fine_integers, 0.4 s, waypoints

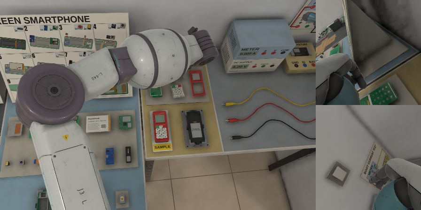R 635 -364 421, 91 25 -34, 16 -95 -27, 119, tips 21 -14 152, 30 130 154, 6 130 155. L 749 6 34, -1 0 -100, -13 -99 0, 28, tips 24 -25 133, 25 -91 135, 8 -54 93. Camera 296 160 861, 40 -15 -90, -23 -97 6
63457,-36377,42129,-23458,261,-15738,11900,2130,-1356,15192,2995,12956,15361,575,13024,15452,74929,584,3426,31321,-2106,-163,2753,2436,-2482,13345,2457,-9107,13515,828,-5443,9282

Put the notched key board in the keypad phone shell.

63447,-36378,42239,-23448,254,-15750,11900,2124,-1353,15192,2996,12954,15362,572,13023,15453,75180,782,1135,31421,-2188,-25,2860,2428,-2449,13356,2471,-9161,13524,807,-5488,9296
